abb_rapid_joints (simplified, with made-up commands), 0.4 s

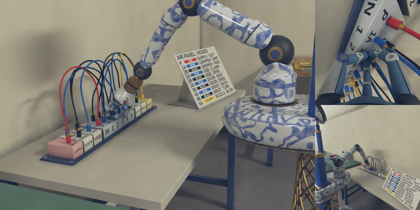R joints 6 54 0 93 -8 -5 9, 708 -72 71, 60 -6 -80, 79 -11 60, 6, tips 0 -8 142, 12 5 144, -12 5 145. Torso joints 595. Base. Camera 110 1279 530, 27 -92 -27, -96 -27 -3
MoveAbsJ [6.3,53.9,-0.4,93.3,-7.9,-4.5,9.0], v10, fine, tool0;
g_MoveTo 6.4;
Set_thumb [0.0,-7.8,142.1];
Set_index [11.7,4.6,144.5];
Set_middle [-12.3,4.7,144.7];
Set_torso [595.2];
Set_base [0.0,0.0,0.0];

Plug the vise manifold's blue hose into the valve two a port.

MoveAbsJ [5.8,47.5,-0.9,102.3,-7.6,-6.9,8.9], v100, fine, tool0;
g_MoveTo 24.7;
Set_thumb [0.0,-20.0,146.0];
Set_index [17.7,10.2,146.6];
Set_middle [-17.3,10.3,146.9];
Set_base [-0.1,0.0,0.0];
